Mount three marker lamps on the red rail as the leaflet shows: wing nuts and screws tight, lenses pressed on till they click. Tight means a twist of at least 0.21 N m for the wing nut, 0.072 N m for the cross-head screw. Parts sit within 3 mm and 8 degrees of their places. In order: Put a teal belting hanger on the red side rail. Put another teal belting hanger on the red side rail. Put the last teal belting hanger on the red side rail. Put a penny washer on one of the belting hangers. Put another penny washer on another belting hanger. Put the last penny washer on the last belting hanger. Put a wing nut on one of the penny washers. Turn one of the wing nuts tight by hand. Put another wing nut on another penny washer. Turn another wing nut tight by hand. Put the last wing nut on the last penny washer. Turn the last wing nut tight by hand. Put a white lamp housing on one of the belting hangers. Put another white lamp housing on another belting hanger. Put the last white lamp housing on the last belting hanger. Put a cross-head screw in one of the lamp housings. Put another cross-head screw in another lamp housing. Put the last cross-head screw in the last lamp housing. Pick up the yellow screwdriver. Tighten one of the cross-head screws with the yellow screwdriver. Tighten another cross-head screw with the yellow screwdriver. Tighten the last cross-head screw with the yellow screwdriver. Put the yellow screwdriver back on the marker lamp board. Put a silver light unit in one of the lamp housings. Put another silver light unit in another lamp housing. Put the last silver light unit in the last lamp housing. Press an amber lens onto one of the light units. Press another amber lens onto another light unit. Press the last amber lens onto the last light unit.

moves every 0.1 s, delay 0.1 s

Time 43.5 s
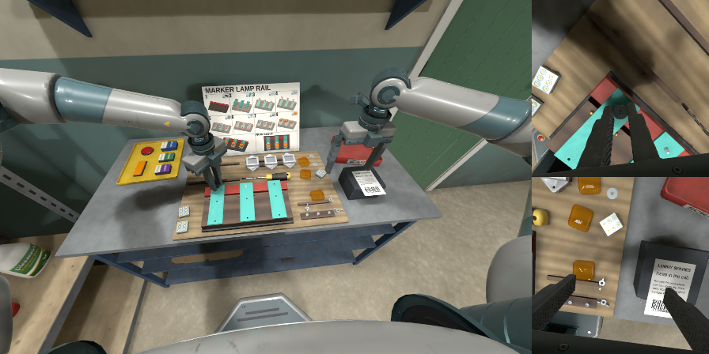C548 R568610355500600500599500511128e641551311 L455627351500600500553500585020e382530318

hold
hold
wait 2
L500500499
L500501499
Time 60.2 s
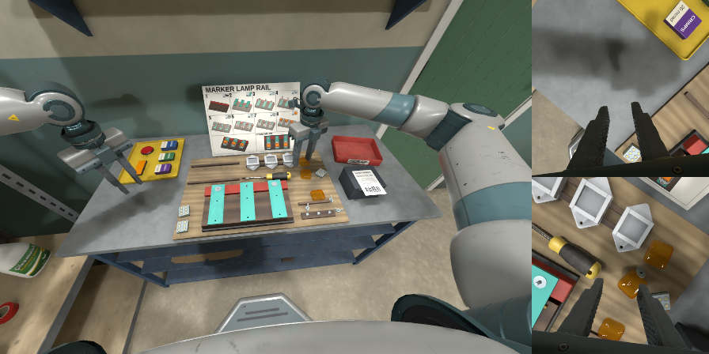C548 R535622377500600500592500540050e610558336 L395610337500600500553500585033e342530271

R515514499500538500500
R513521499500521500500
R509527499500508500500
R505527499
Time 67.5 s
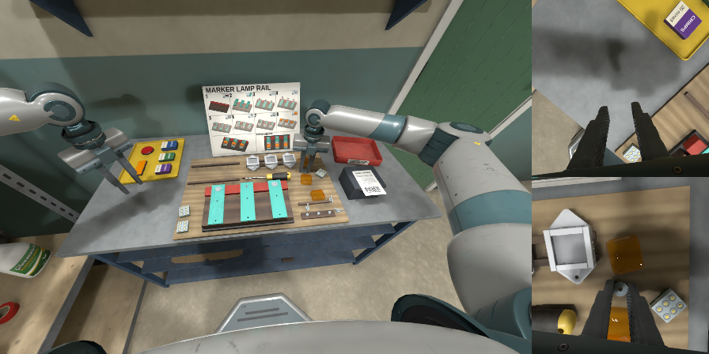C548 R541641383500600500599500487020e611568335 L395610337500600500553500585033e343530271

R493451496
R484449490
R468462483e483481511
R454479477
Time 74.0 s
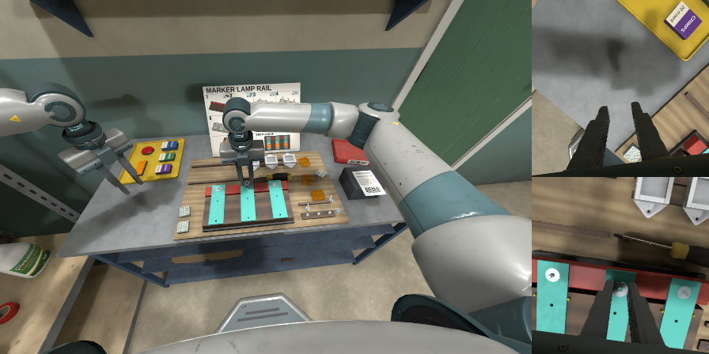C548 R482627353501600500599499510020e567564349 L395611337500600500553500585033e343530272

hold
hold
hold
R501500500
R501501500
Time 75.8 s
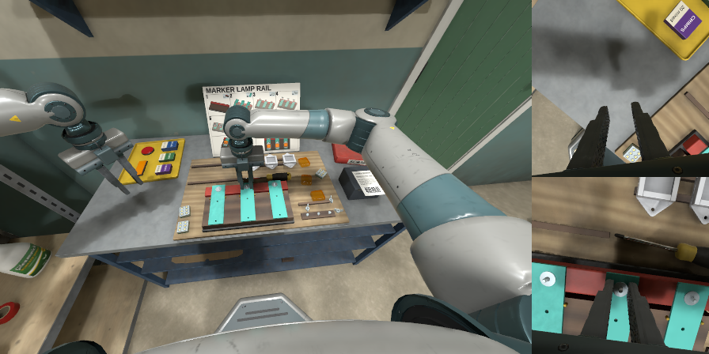C548 R481631354500600500599500510020e566567349 L395611337500600500553500585033e343530272

hold
hold
hold
R501493499500499500500
R501479499
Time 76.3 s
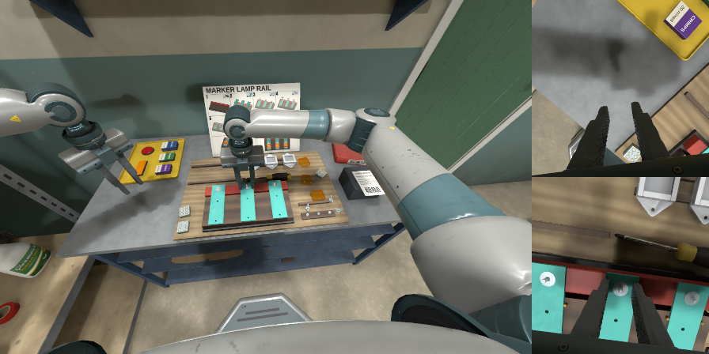C548 R481631354500600500599500510033e566566349 L395611337500600500553500585033e343530272

R514471496500493501500
R538476490500484501500
R559487485500476500500
R565495484500473500500e562495488
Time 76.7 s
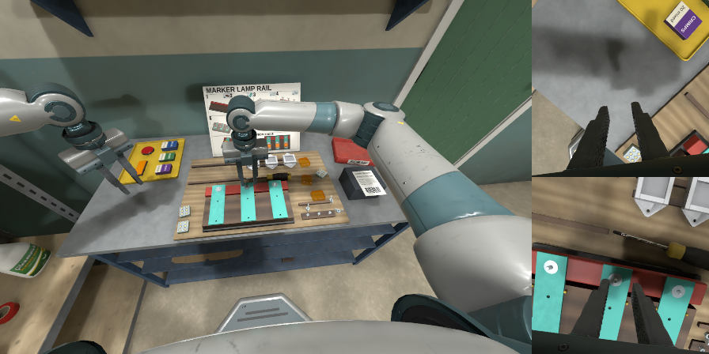C548 R490623352500600500597500523032e578562348 L396611337500600500553500585033e343530272

R563498484500472500500e560495485
R561499484500473499500
R561500484500473499500
R562499485500473499500
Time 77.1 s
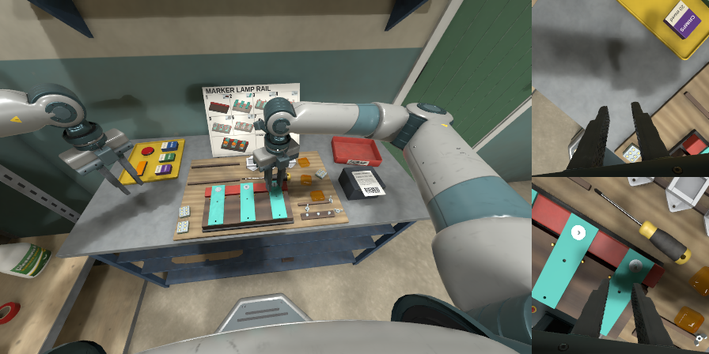C548 R512623346499600501583500555032e600561341 L395611337500600500553500585033e343531271

R562499485499473499500
R562499485499473499500
R561500484499474499500
R561500484500474499500
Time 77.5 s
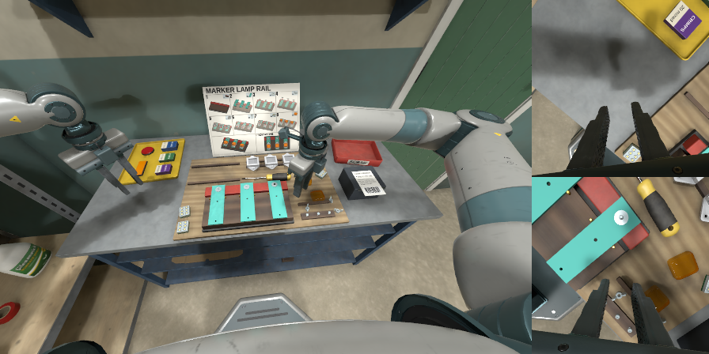C548 R531623341499600501563500578032e616560333 L395611337500600500553500585033e342530271

R561501484500473500500
R560502485500473500500
R552508487500476499500e541495456
R538517490500483499500e527501467
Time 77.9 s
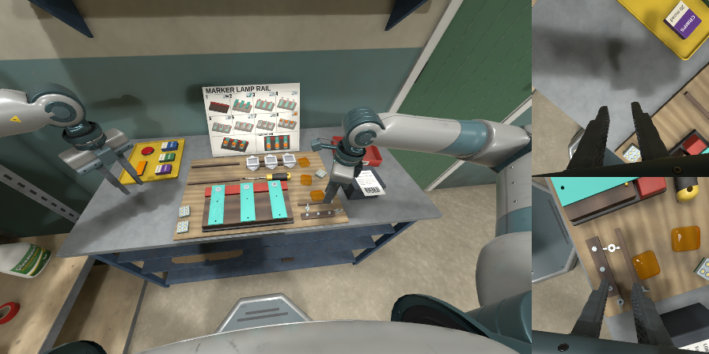C548 R556623335499600501530500596032e641559311 L395611337500600500553500585033e342531272

R523525494500490499500
R511529497
R504524498
R501514499
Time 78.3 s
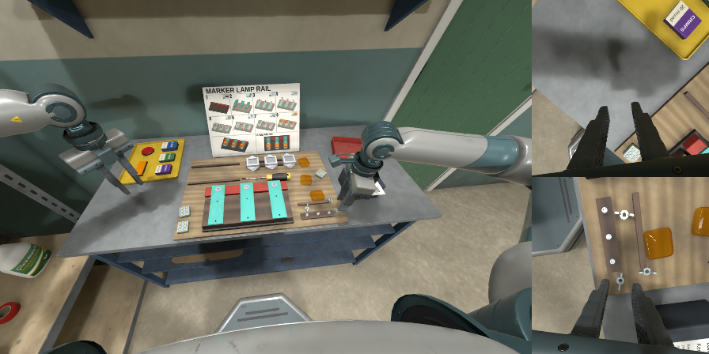C548 R564633333500600500518500598032e645562306 L395611338500600500553500585033e342531272

R500504499500500500500
hold
hold
hold
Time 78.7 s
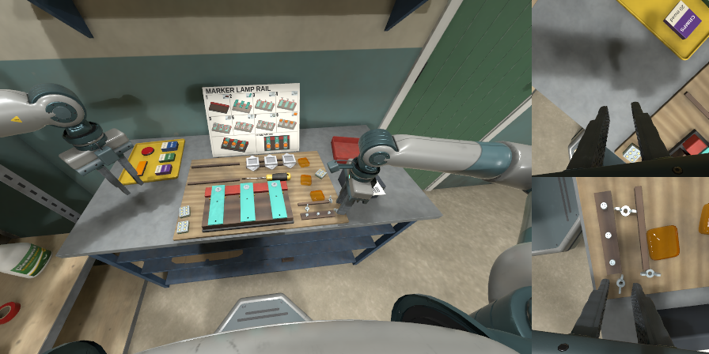C548 R564635333500600500517500598032e645563306 L395611338500600500553500585033e342531272

R500503500500500500485
R500506500
R500510499
R500511499
R500508499
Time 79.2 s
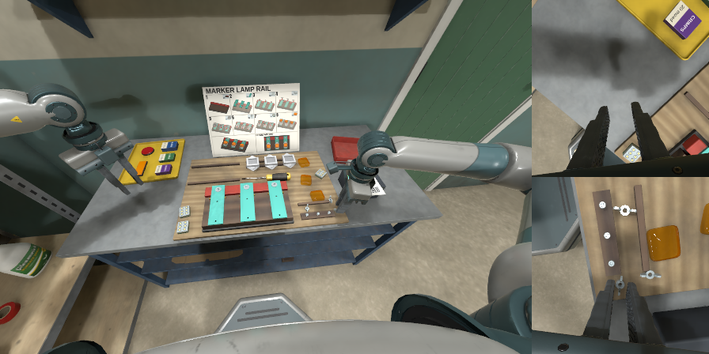C548 R564637334500600500517500598017e644564306 L395611338500600500553500585033e342531272

hold
hold
hold
R500500499500500500482
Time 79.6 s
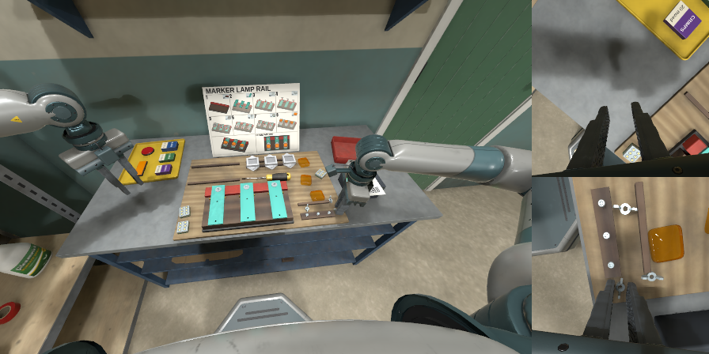C548 R564639334500600500517500598017e644565306 L395611338500600500553500585033e342531272

hold
hold
hold
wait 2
R500483499
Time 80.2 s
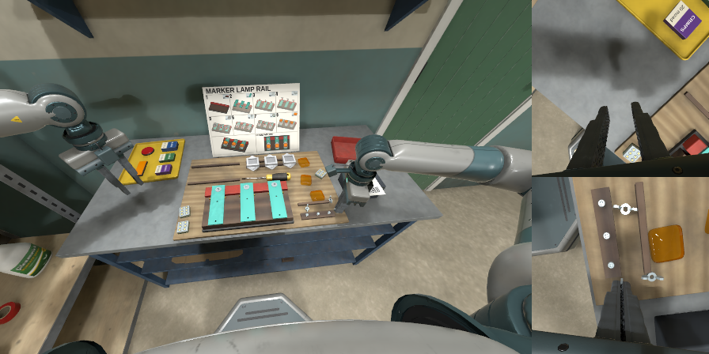C548 R564639334500600500517500598001e644565306 L395611338500600500553500585033e342531272

R499466500500499500500
R493453502501495500500
R485452505500487500500
R471464510500471500500e475483532
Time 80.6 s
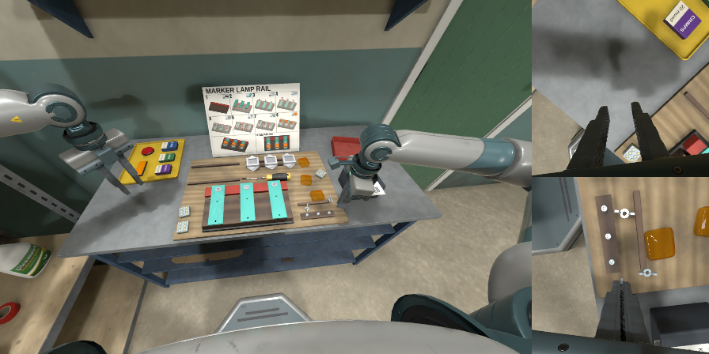C548 R563628334500600501514499599001e643559308 L395611338500600500553500585033e342531272

R458480516500455499500
R449492520500445499500
R445497522500441500500
R444499522500441501500
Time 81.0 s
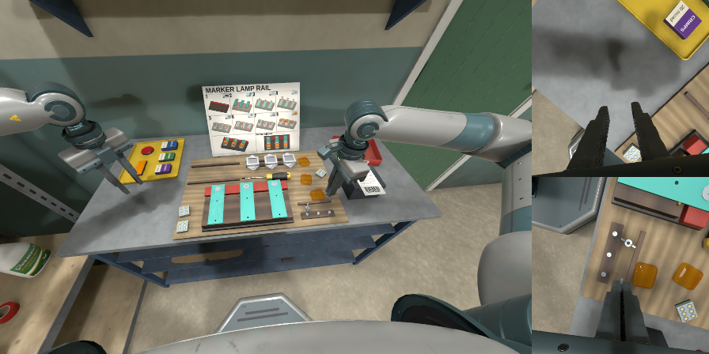C548 R550620339500600500467500594001e632556320 L395610338500600500553500585033e342530272

R444499521501441501500
R444499521501440501500e447500534
R444499522501440501500e444499531
R444499522501441501500e446499527
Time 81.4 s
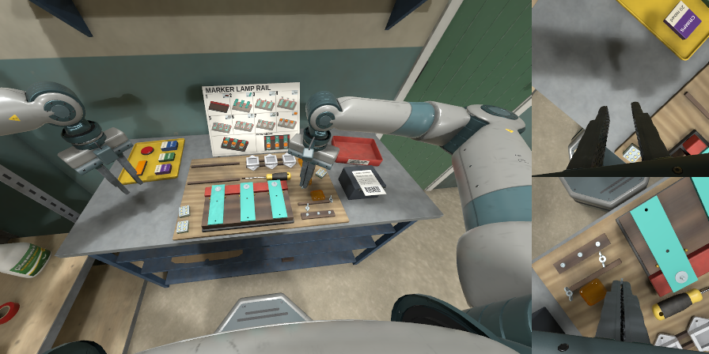C548 R527620349501600499407501537001e608557338 L395611337500600500553500585033e343530272

R447502521501444501500e447500523
R460508516501457501500
R475514510501472501500
R489513504501487501500
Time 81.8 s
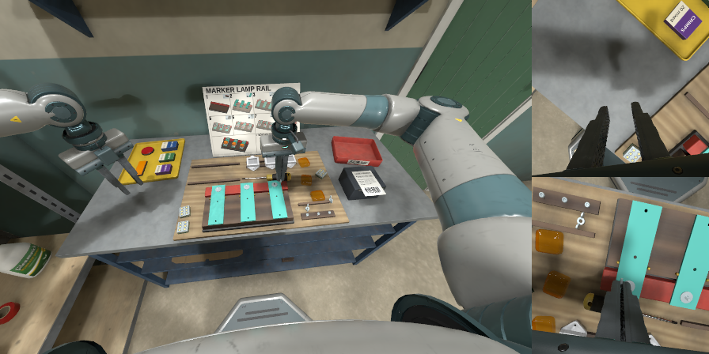C548 R510621355501600499402501478001e594557344 L395611337500600500553500585033e343530271

R497507501501495501500
hold
hold
hold
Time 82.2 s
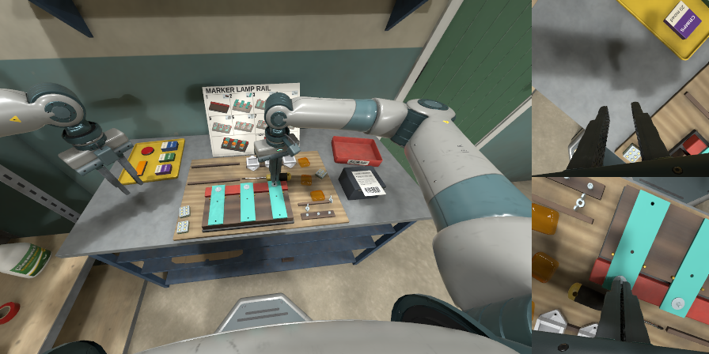C548 R507625357500600500406500467001e591559345 L395611337500600500553500585033e343530271

hold
hold
R502499499
hold
R502499499
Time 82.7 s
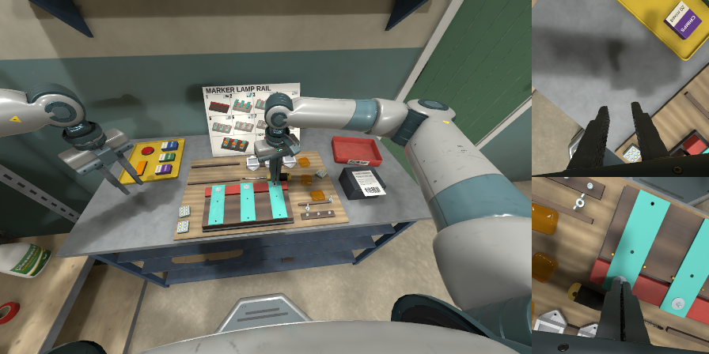C548 R507625356500600500406500467001e592559344 L395611337500600500553500585033e343530271

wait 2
R501500499
R501501499
R501502499
R501502499
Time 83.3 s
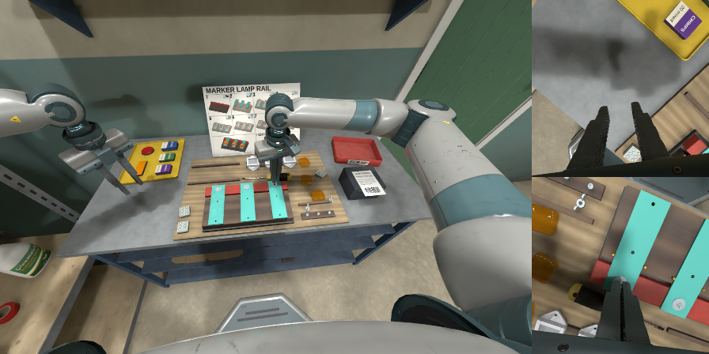C548 R508625356500600500406500467001e592559344 L395611337500600500553500585033e343530271

R501503499
R501504499
R501504499
R501504499
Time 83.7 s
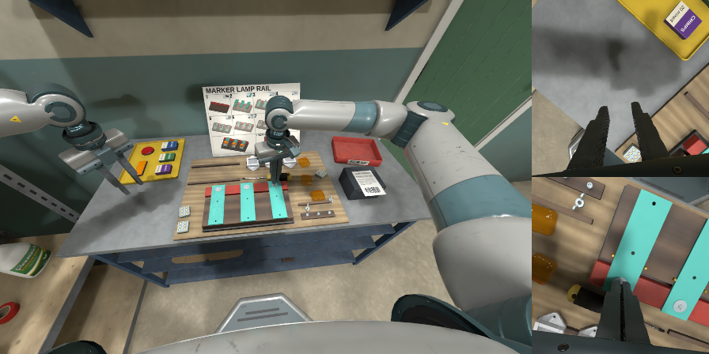C548 R508627356500600500406500467001e592561344 L395611337500600500553500585033e343530271

hold
R501501499
hold
hold
R502501499500524500500
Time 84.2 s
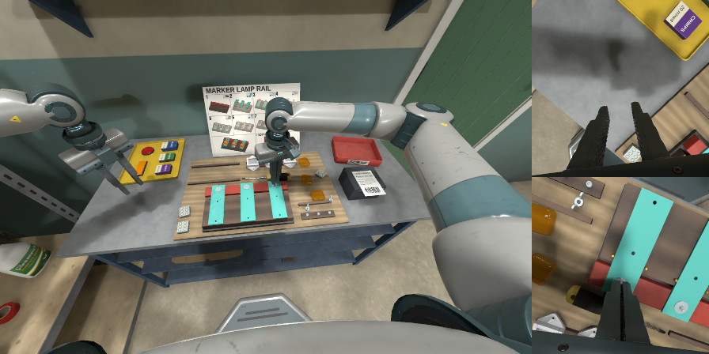C548 R508627356500600500406500467001e592561344 L395611337500600500553500585033e343530272

R502501499500548500500
R502501498500563500500
R502501498500567500500e498504500
R501501498500568500500
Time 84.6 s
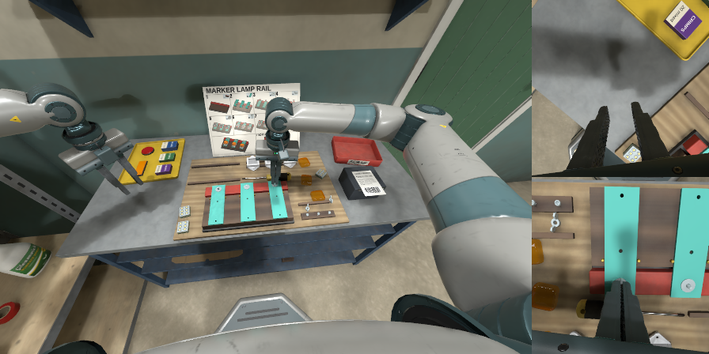C548 R508627356500600500401500513001e592562344 L395611337500600500553500585033e343530272

R501501498500568500500
R501501499500567500500
R501501499500567500500
R501501499500568500500
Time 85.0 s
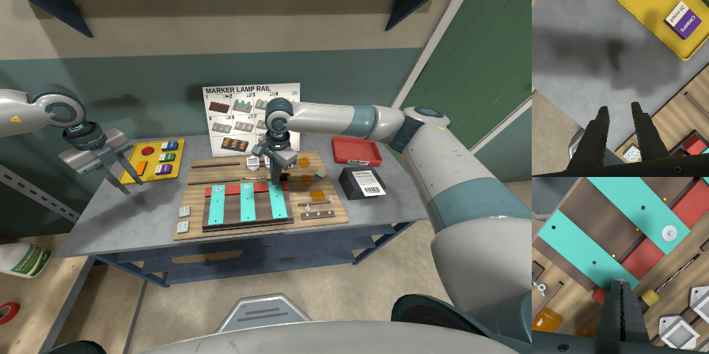C548 R508628356500600500444500583001e592564344 L395611337500600500553500585033e343530272

R501501499500568501500e500507499
R501501499500568501500
R501501499500568501500
R501501499500568501500
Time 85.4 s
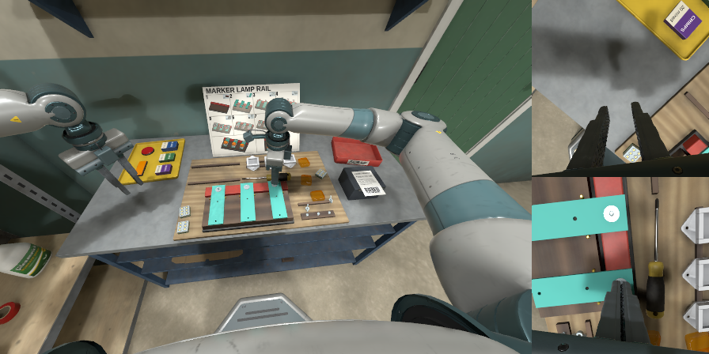C548 R508628356500600501526499597001e591566344 L395611337500600500553500585033e343531272

R501501499500568501500
R501501499500550501500e502497500
R501502499500507501500e501484502
R501503499500465500538
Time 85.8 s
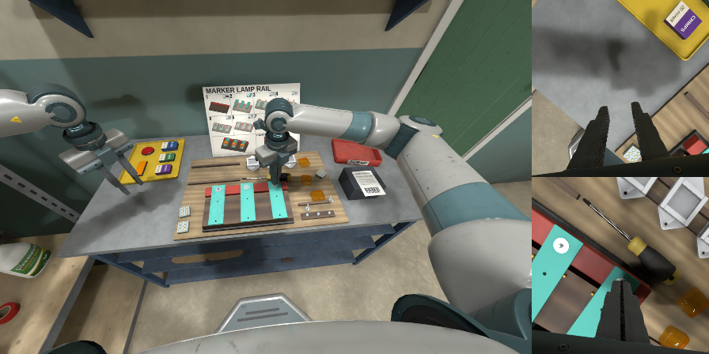C548 R508628356500600500587500549001e591568344 L395611337500600500553500585033e343531272

R501504499500441500500
R501505499500434500500
R501501500501433500500
R501500500501433500500e499493501
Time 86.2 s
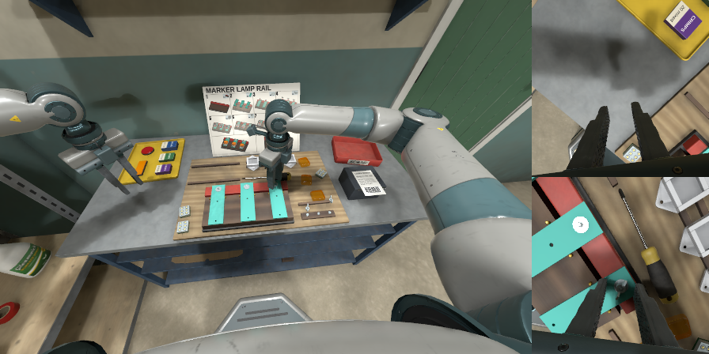C548 R508629356500600499547500588039e592564344 L395611337500600500553500585033e343530271

R501501499501433500500
R501502499500433500500
R501501499500433500500
R501500500500433500500
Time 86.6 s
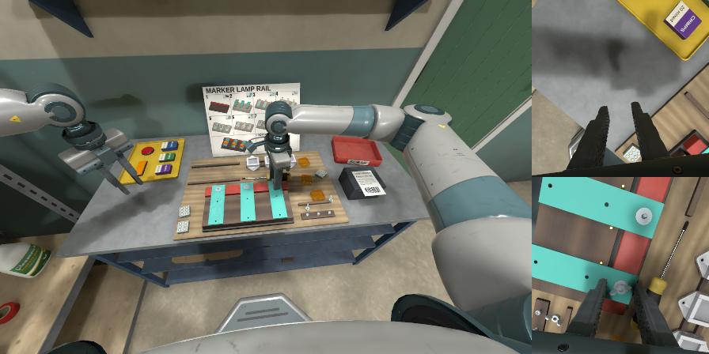C548 R508630356500600500454500589039e592562344 L395611337500600500553500585033e343530272

R501499499500433500500
R501499499500433500500e499492501
R501499499500433500500
R501499499500433500470
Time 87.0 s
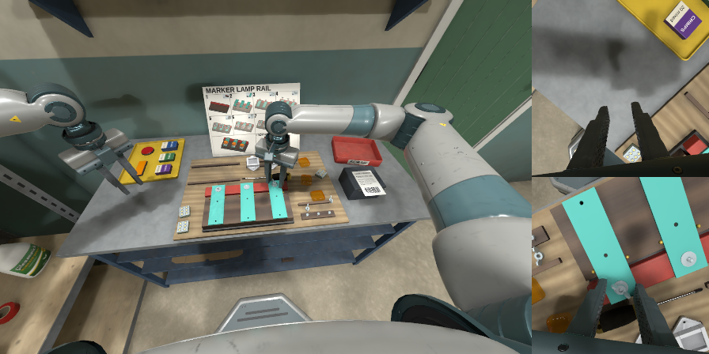C548 R508630356500600500403500524039e592559344 L395611337500600500553500585033e343530271

R501500499500462500500
R501499499500508501500
R501499499500546501500
R501499499500563501500
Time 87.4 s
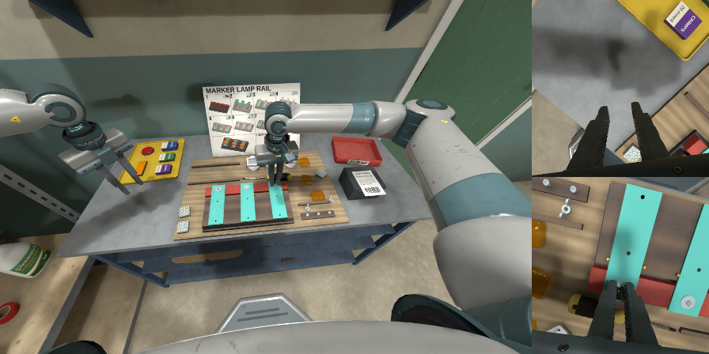C548 R508630356500600500400500495012e592560344 L395611337500600500553500585033e343530271

R501499499500567500497e499504500
R502499499500568500500
R502499499500567500500
R502499499500567500500
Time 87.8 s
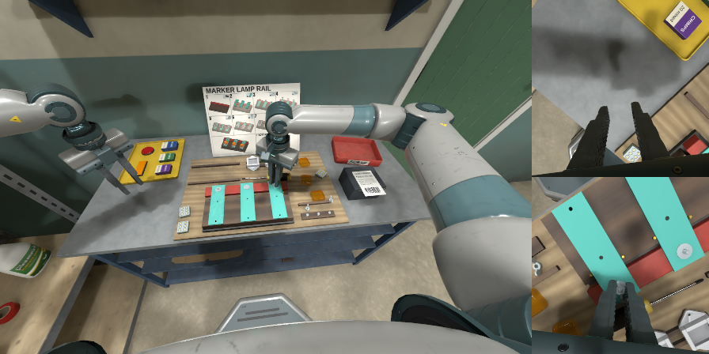C548 R508630356500600500430500571012e592562344 L395611337500600500553500585033e343530271

R502499499500567500500e498505500
R502499499500567500500
R502499499499567500500
R502499499499568500500
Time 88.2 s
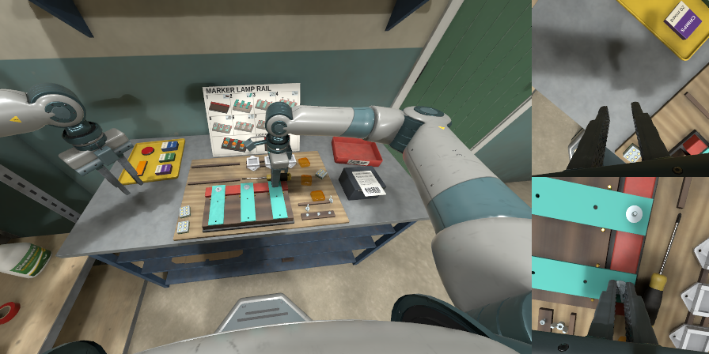C548 R508630356500600501497499600012e592563344 L395611337500600500553500585033e343530271

R502499499500568500500e498505500
R502499499500567500500
R502499499500562500528
R502499499500524500500
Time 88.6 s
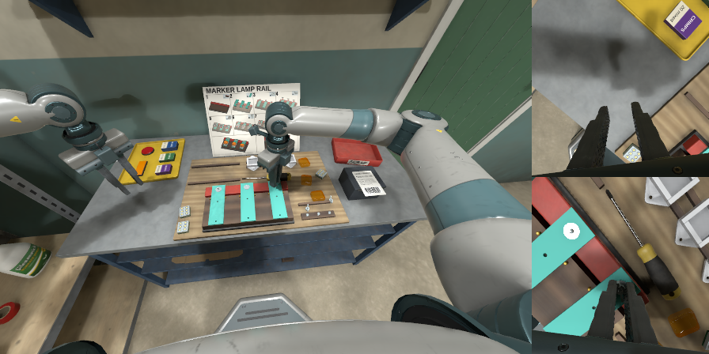C548 R508630356500600500573500568012e592565344 L395611337500600500553500585033e343530271

R501500499500479500500
R500499499500447500500e500494501
R500499499500436500500
R501499499500433500500
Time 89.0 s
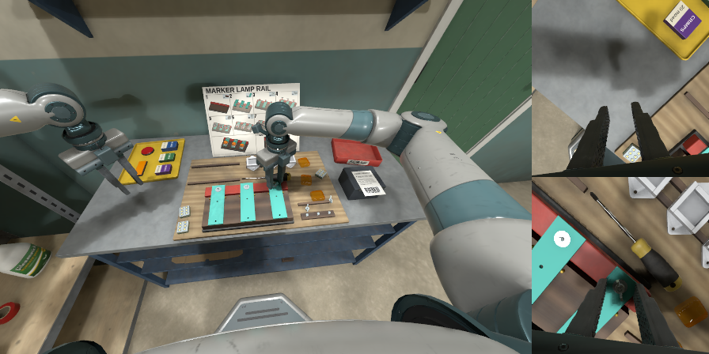C548 R508630356500600500563500578040e592565344 L395611337500600500553500585033e343530271

R501499499500433500500
R501499499500433500500e499493501
R501499499500433500500
R501499499500432500500
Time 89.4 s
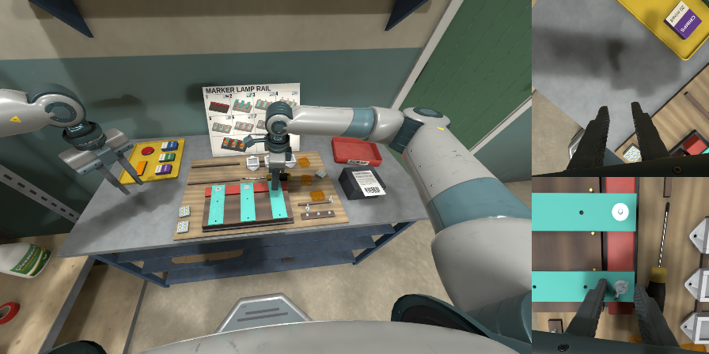C548 R508630356500600500494500600040e592563344 L395611337500600500553500585033e343530271

R501499499500433500500
R501499500501433500500
R501499500501433500500e499494501
R501499499500433500500
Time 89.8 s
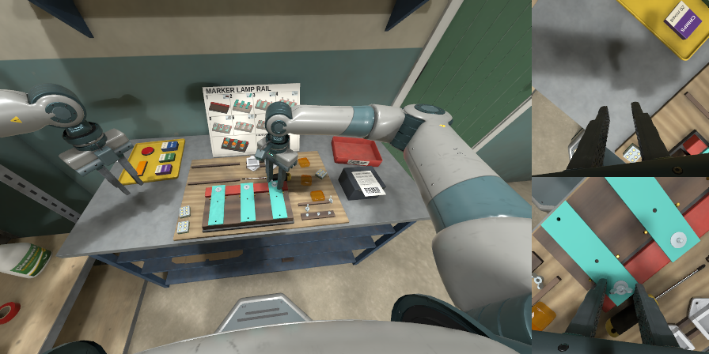C548 R508630356500600500420500560040e592562344 L395611337500600500553500585033e343531272

R501499499500433500500
R501500499500447500469
R501500499500489500500
R501499499500532501500e499500500
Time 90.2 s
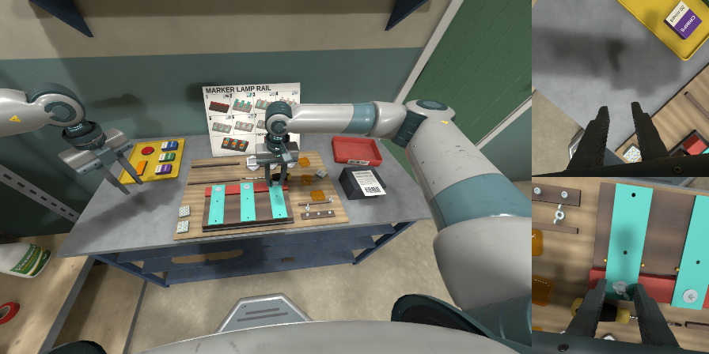C548 R508630356500600500402500480024e592560344 L395611337500600500553500585033e343530271

R501499499500559501500
R501499499500566500500
R501499499500567500500
R502499499500567500500
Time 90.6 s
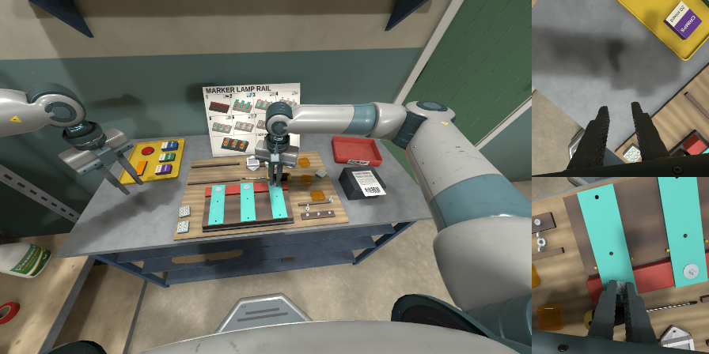C548 R508630356500600500412500547012e592561344 L395611337500600500553500585033e343530271

R502499499500568500500
R502499499500568500500e499504500
R502499499500567500500
R502499499500567500500
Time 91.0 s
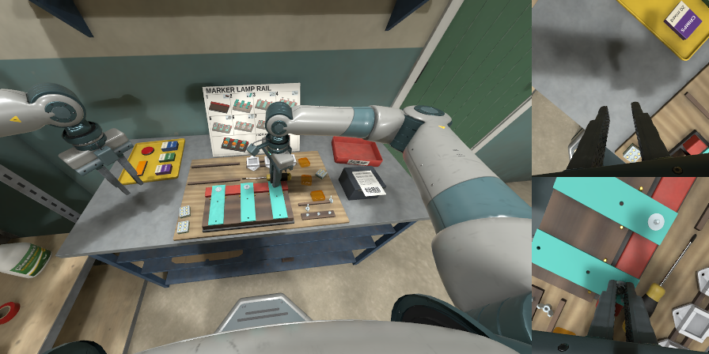C548 R508630356500600500478500598012e592563344 L395611337500600500553500585033e343530271

R502499499500567500500
R502499499500567500500
R502499499500567500500e498504500
R502499499499567501500
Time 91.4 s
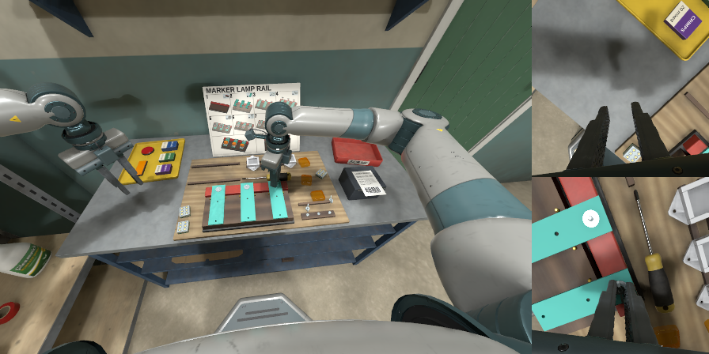C548 R508630356500600501559499581012e592565344 L395611337500600500553500585033e343530271

R502499499500555501500
R502499499500532500500
hold
hold
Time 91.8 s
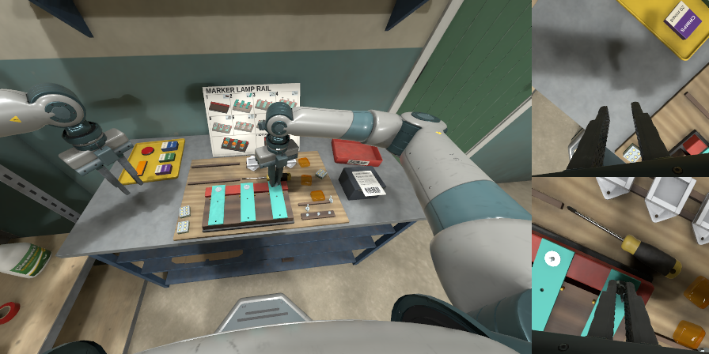C548 R508630356500600501594500534012e592567344 L395611337500600500553500585033e343530271

hold
R502499499500476500528
R502499499500452500500
R501499499500437500500
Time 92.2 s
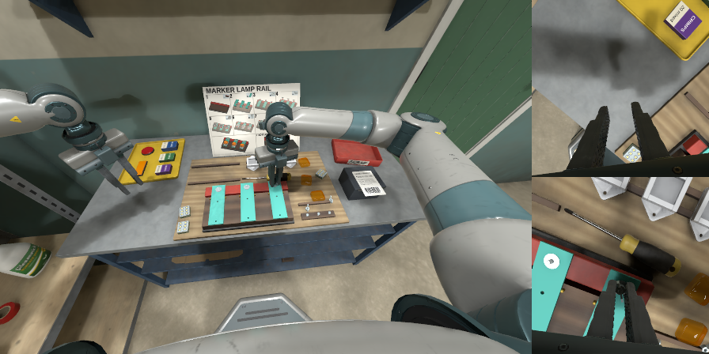C548 R508630356500600500592500540026e592567344 L395611337500600500553500585033e343530271

R500499499500433499500e498492502
R500499499500433499500
R501499499500433500500
R501499499500433500500
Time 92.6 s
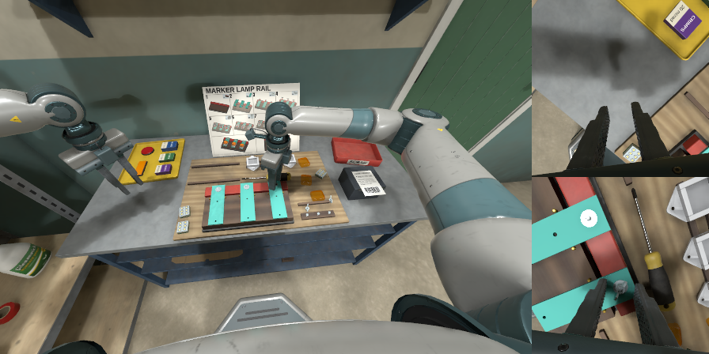C548 R508630356500600500523500597040e592564344 L395611337500600500553500585033e343530271

R501499499500433500500
R501499499500433500500e499493501
R501499499500433500500
R501499499501433500500
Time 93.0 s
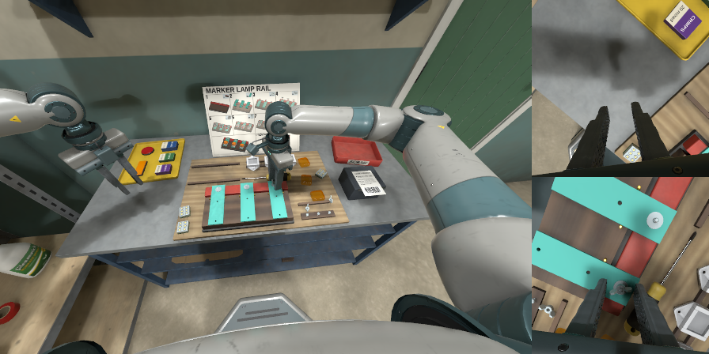C548 R508630356500600500451500587040e592562344 L395611337500600500553500585033e343530271

R501499499500433500500
R501499500500433500500
R501499500500433500500e499493501
R501499499500450501469
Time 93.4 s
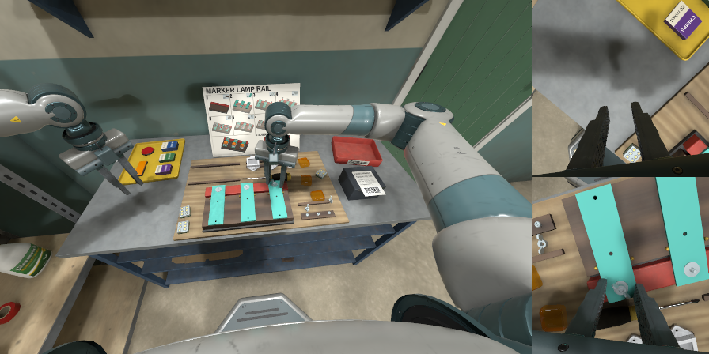C548 R508630356501600500402501520040e592561344 L395611337500600500553500585033e343531272

R501499499500494501500
R501499499500536501500
R501499499500560500500
R501499499500567500500
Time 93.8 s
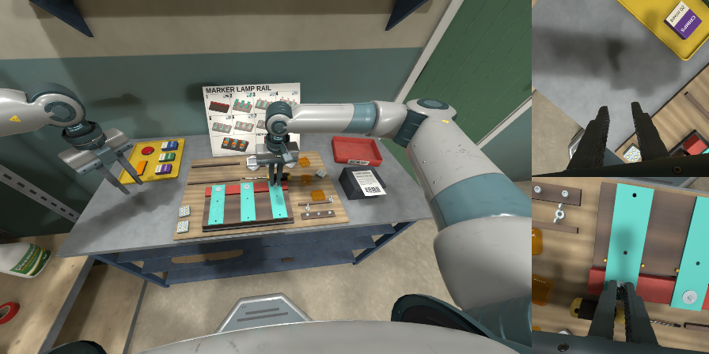C548 R508630356500600500400500499012e592559344 L395611337500600500553500585033e343530271

R501499499500568500500
R501499499500567500500e499504500
R502499499500567500500
R502499499500567500500
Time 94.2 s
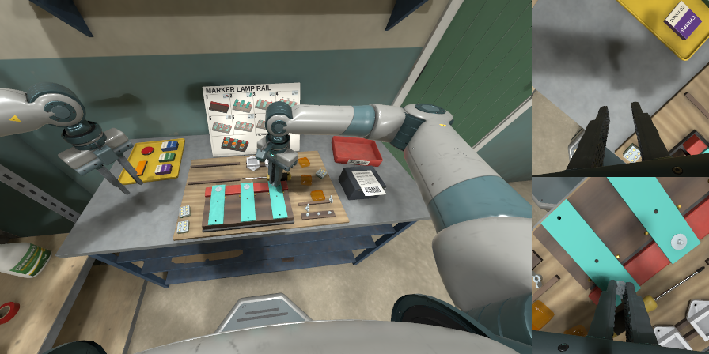C548 R508630356500600500433500574012e592562344 L395611337500600500553500585033e343530271

R502499499500567500500
R502499499500567500500
R502499499500567500500e498504500
R502499499500568500500
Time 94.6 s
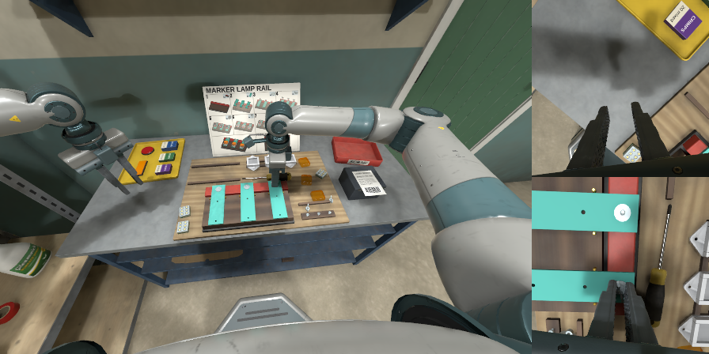C548 R508630356500600500522500597012e592564344 L395611337500600500553500585033e343530271

R502499499500568500500
R502499499500567501528
R502499499500537501500
R502499499500491500500
